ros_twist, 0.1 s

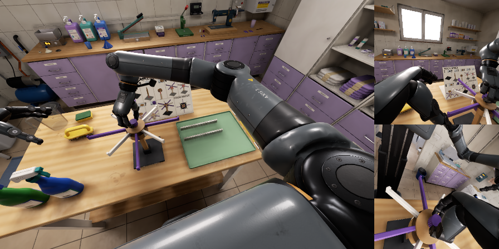R 541 69 284, 0 0 -100, -71 70 -1, 23, tips 15 26 123, 25 65 125, 6 65 124, -13 41 65. L 539 334 378, 7 -69 -72, -99 7 -16, 96, tips 17 13 122, 29 -106 123, 6 -107 125, -18 -107 121. Base. Head -20 52. Camera 122 -25 720, 58 -21 -78, -34 -94 0

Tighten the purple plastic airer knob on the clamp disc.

right_twist: {linear: {x: 0.007, y: -0.001, z: 0.002}, angular: {x: 0.02, y: -0.01, z: -1.87}}
right_gripper: {position: 0.007}
right_thumb: {thumb_x: 0.000, thumb_y: 0.000, thumb_z: 0.000}
right_index: {index_x: 0.000, index_y: 0.000, index_z: 0.000}
right_middle: {middle_x: 0.000, middle_y: 0.000, middle_z: 0.000}
right_ring: {ring_x: 0.000, ring_y: 0.000, ring_z: -0.013}
left_twist: {linear: {x: 0.000, y: 0.000, z: 0.000}, angular: {x: 0.00, y: 0.00, z: 0.00}}
left_gripper: {position: 0.096}
left_thumb: {thumb_x: 0.000, thumb_y: 0.000, thumb_z: 0.000}
left_index: {index_x: 0.000, index_y: 0.000, index_z: 0.000}
left_middle: {middle_x: 0.000, middle_y: 0.000, middle_z: 0.000}
left_ring: {ring_x: 0.000, ring_y: 0.000, ring_z: 0.000}
cmd_vel: {linear: {x: 0.000, y: 0.000}, angular: {z: 0.00}}
head: {pan: 0.00, tilt: 0.00}
